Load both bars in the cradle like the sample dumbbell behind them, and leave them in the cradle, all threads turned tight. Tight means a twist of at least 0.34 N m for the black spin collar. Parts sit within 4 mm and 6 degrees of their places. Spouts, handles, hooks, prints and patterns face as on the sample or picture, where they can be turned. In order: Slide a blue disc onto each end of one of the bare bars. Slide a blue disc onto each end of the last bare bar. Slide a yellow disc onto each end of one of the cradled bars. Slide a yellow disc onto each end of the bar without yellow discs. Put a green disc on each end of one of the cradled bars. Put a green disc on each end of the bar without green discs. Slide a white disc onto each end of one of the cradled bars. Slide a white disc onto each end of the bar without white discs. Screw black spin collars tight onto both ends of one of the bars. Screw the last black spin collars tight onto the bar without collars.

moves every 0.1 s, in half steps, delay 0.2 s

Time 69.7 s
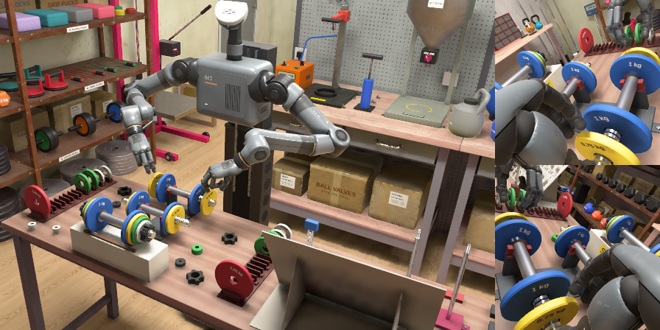C526 R417706660528596490520484403037t517520623i526573625m506574625r487540567e383670776 L482707625479596519593515532036t517480624i526427625m506426625r487460566e592676667

R493506504507534492500 L507504496510466497500
R495508503510536492500 L505508497510466497500
R497512502510536492500 L504512500510464497500
R500516500508534493500 L500516500511464499500
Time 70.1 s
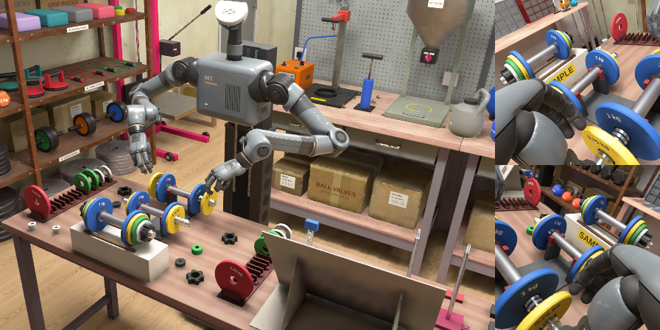C526 R416707661531594488494489401037t517520623i526573625m506574625r487540567e387674779 L484707624475595520581510557036t517480624i526427625m506426625r487460566e592678672

R501518502508534493500 L500518500511466499500
R503520501507534492500 L501520502511466496500
R502520499507534492500 L499520503511464496500
R501518502508534493500 L499518503510464497500
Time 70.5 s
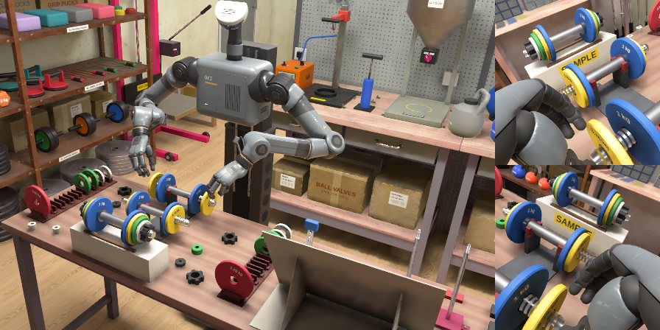C526 R416710661533593485467496406037t517520623i526573625m506574625r487540567e394682780 L484711624470593520563503577036t517480624i526427625m506426625r487460566e590684679

R501520502508534493500 L500518500508466498500
R503524501508528493500 L499522503508472498500
R505526497507520496500 L496524505508478498500
R514524492503510498500 L488524507503488498500
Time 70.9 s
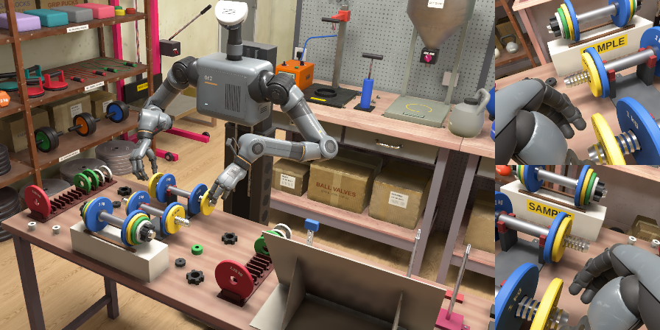C526 R416715661534592482445504417037t517520623i526573625m506574625r487540567e401689779 L484715624467592519541496591036t517480624i526427625m506426625r487460566e585690684

R523520487500504500500 L478522510
R531510482 L470514517500500500500
R535504481 L465506519
R535502481 L465502519
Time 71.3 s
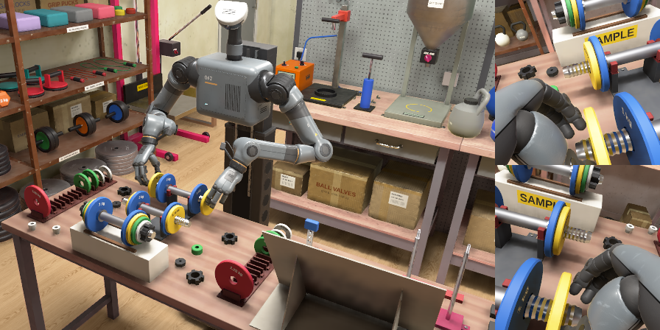C526 R419720659534592481439506421037t516520623i526573625m506574625r487540567e406694776 L481720626466592519533493594036t516480624i526427625m506426625r487460566e581694687

R530500483t502500501 L474500515
R518500492 L486500508
Rt502501501
L499500503
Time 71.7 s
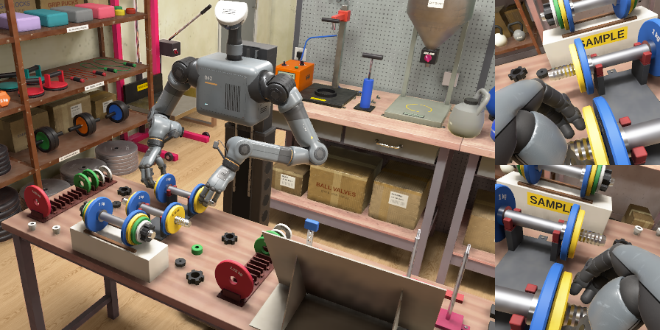C526 R426720656534592481439506421037t516520623i526573625m506574625r487540567e408697771 L474720629466592519533493594036t516480624i526427625m506426625r487460566e576697686

Lt501500499
R502498499t501504500i500496500m500497500 L500498500t501497500i500503500m500503500
R495490503t501506500i499494500m500494500 L507490496t500495500i499506500m500505500
R483480507t501507500 L517480489m500505500
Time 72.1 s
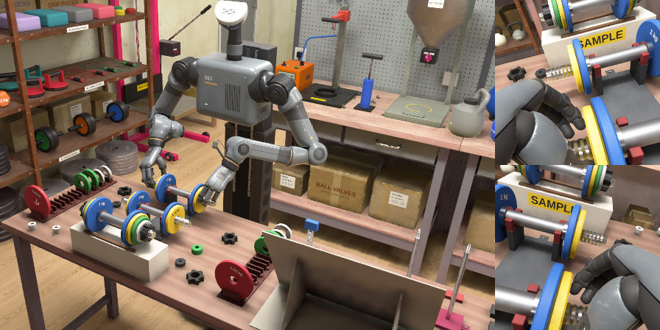C526 R426720656534592481439506421036t516521624i526574625m506573625r487540567e408697771 L474720630466592519533493594036t517479623i526427625m506427625r487460566e576697686

R464468513501498502500t500506500i499494500m500494500e475478512 L531468478499500498500t500496500i499506500m500505500
R444462519500498504500t500506498i500496499m500497499e466470517 L546462463496502497500t500496500i500505500m500505500
R423474518500498509500t502520493i499489497m500490496r500500498 L556474444493504495500t500496500m500504500
R405490514503496514500t500503499i500498499m500498499r500501500 L560492428490504490500t500493499i500504499m500503499
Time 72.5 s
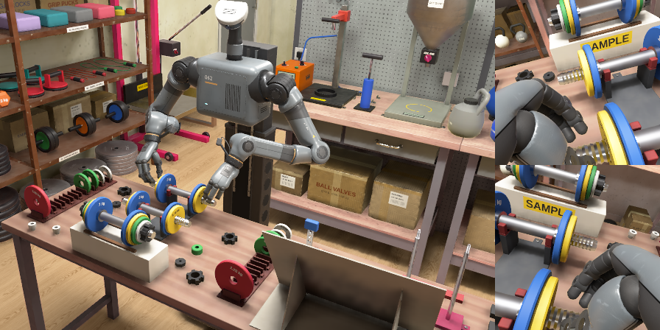C526 R421714658533592482440506421021t517529624i525566625m506566625r487540567e406695772 L479715626467592518534494594024t517474624i525434625m506433625r487460566e578696685

R395496513504494519500t501509498i500495499m500495499r500500498 L564498418487506489500t502481494i499510497m500510496r500500498
R393500514504494519500t501512496i499493498m500494498r500500497 L566500417486506487500t500499500i500499500m500501500r500500501
R395500513503494517500t499492502i500503501m500502501r500500501 L568500416484506488500t500505501m500498501r500500501
R395498513503494517500m500505502 L566498417484504488500
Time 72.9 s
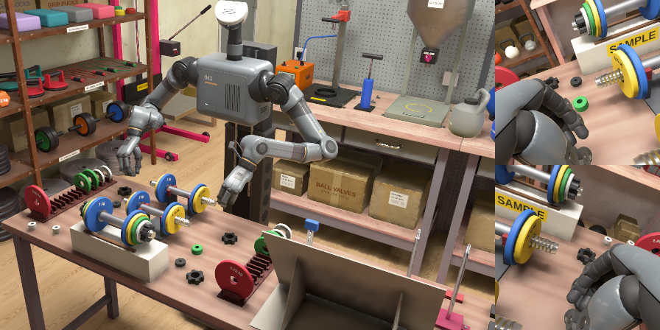C526 R399712661523596484442501419004t518540621i525560623m506560623r487540565e398687777 L493713610474596512537499593003t518461621i525442623m506441622r487460566e584690681

R393498514504494519500t499486504 L566498417487504489500
R393500514502494520500i500502501m500502501 L566500417487506489500
R395500513501494518500 L568500416484506488500
R396500514503494517500 L567500419484506488500
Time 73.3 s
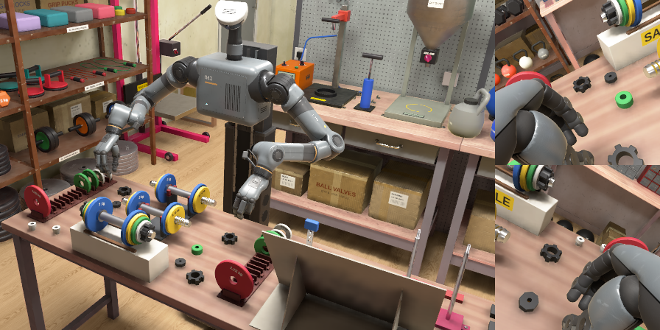C526 R376712664511598487446495416016t517531623i525563624m506563624r487540567e392680780 L508712592482598503541505591017t517470623i525436625m506437624r487460567e589684676

R404504517503494517500e479468503 L565506427487504489500
R416512517503496517500 L557514438488504491500
R441518517502496512500 L544516460489504492500
R468518513502498508500 L528516480493502495500
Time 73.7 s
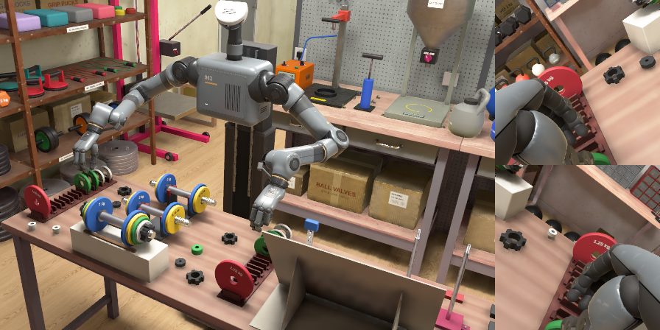C526 R354712667500599489451490413018t517530624i525564625m506564624r487541567e387673781 L522713575491599494546510588017t517470623i525436625m506437624r487460567e592678671

R487510510500500504500 L514510492
hold
hold
hold
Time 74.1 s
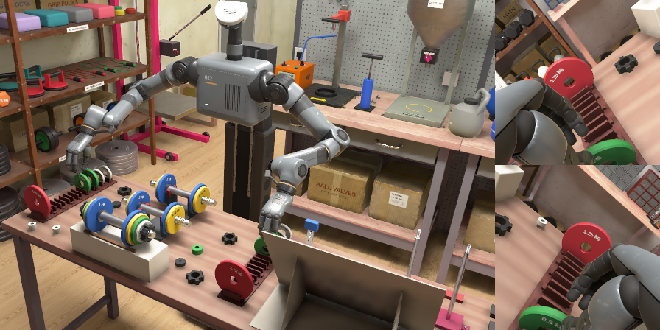C526 R347715669495599489453488413018t517530624i525564625m506564624r487541567e387671782 L528716570494599490548512587017t517470623i525436625m506437624r487460567e593677671

hold
hold
L500500500
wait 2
R500508500 L497508499
R501516502 L498516501499500498500
R501526502 L498524501
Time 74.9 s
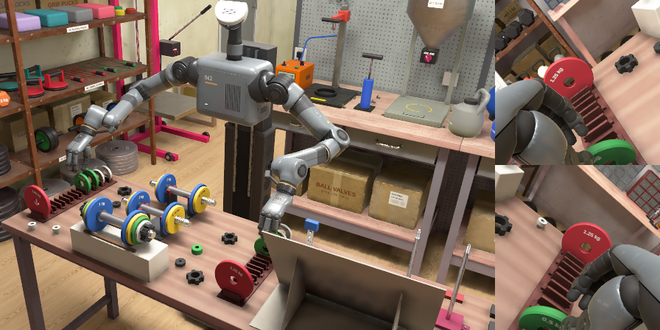C526 R347715669495599489453488413018t517530624i525564625m506564624r487541567e387671782 L528716570494599489547512587017t517470623i525436625m506437624r487460567e593677671

R501532502 L500530500
R500528500 L500528500
R500520500 L500520500
R500510500 L500510500
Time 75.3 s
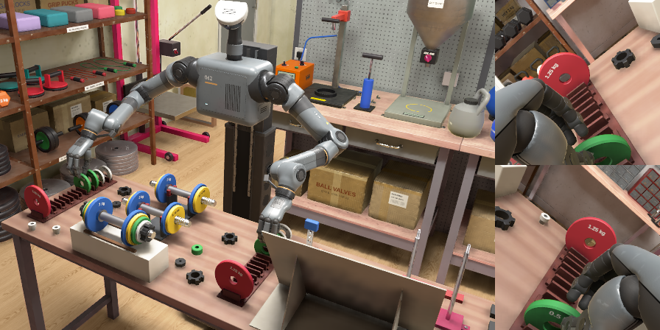C526 R347720669495599489453488413018t517530624i525564625m506564624r487541567e388674782 L527721570495599489547512587017t517470623i525436625m506437624r487460567e591679671

hold
hold
R500500500t500503500i500497500m500498500 L500502500t500498500i500503500m500502500
R500502500t500506500i499495500m500496500 Lt500496500i500505500m500504500
Ri499494500m500495500 Li500505500m500504500
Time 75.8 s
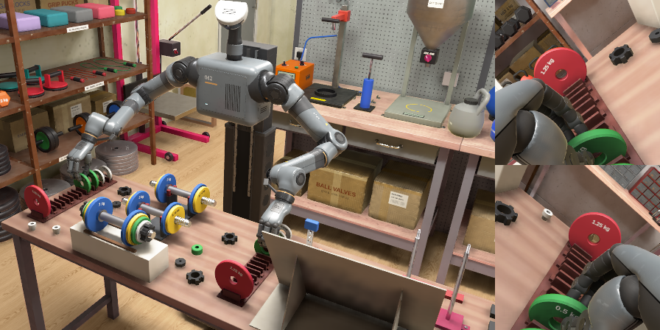C526 R347723669495599489453488413018t517530624i525564625m506564624r487541567e389675782 L527724570495599489547512587017t517470623i525436625m506437624r487460567e591680672

Rt500501500i499494500m500495500 L500500500t500502500i500505500m500504500
Rt500499500i500499500m500495500 Li499505500m500504500
Rt501508498i500496499m500498499 Li499506500m500505500
Rt503523492i499491496m500494496r500500498 Li500503500m500505500
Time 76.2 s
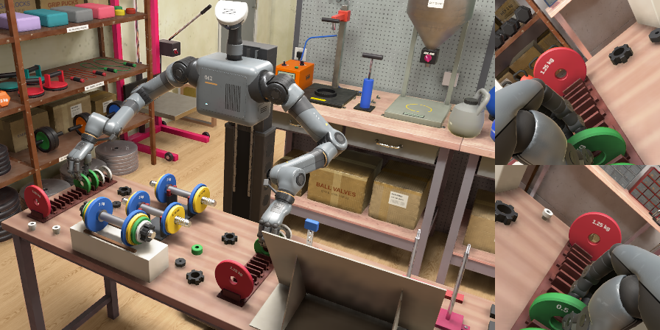C526 R347723669495599489453488413009t517533624i525558625m506559625r487541567e389675782 L527724570494599489547512587010t517468623i525441625m506441624r487460567e591680672

Rt504534485i499484493m500488493r500500497 Li500500499m500505500
Rt505535483i499482492m500485492 Lt500493498i500505498m500502498r500500499
R500498500i498481492r500500497 L500500500t502479494i499511496m500507496r500500497
R500488500r500500497 L500490500t504467487i499517493m500513492
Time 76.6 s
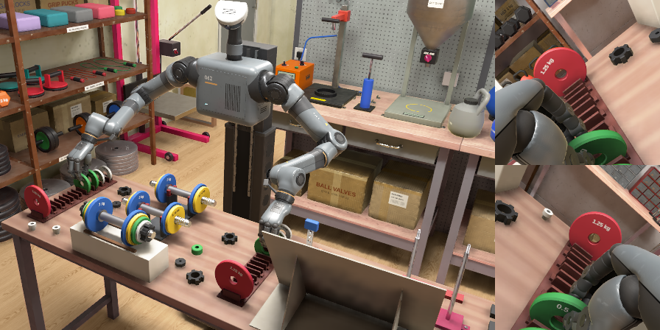C526 R347723669495599489453488413006t516536623i524558625m506558624r487541565e389675782 L527724570494599489547512587009t517471623i524445625m506446625r487460567e591680672

R502476499m500484492r500500497 L500476500t504466485i498518492m500515492r500500497
R503458496r500500497 L498458501t504466485i498520491m500516491r500500497
R505450497500498500500 L496450505500502500500r500500497
R522458490500490500500r500501497 L480458513500510500500r500500497
